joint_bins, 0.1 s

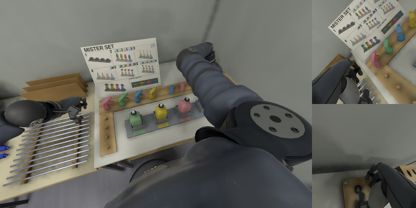R joints 78 18 106 50 -128 -68 90, 414 -686 36, 0 0 -100, -83 -56 0, 22, tips 17 21 106, 17 72 108, 7 43 74, -10 40 66, -21 39 60. L joints 80 51 -90 121 53 -60 50, 499 120 134, 0 0 -100, -88 48 0, 24, tips 16 -20 106, 17 -74 107, 6 -44 74, -10 -40 66, -21 -39 59. Torso joints 689. Base. Head -31 56. Camera 111 -37 589, 48 -29 -83, -52 -85 0

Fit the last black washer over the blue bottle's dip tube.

126 129 128 126 129 128 129 58 128 128 128 128 128 128 128 128 128 128 128 128 128 128 128 128 128 128 128 128 128 128 64 128 128 128 128 128 128 128 128 128 128 128 128 128 128 128 128 128 128 128 128 128
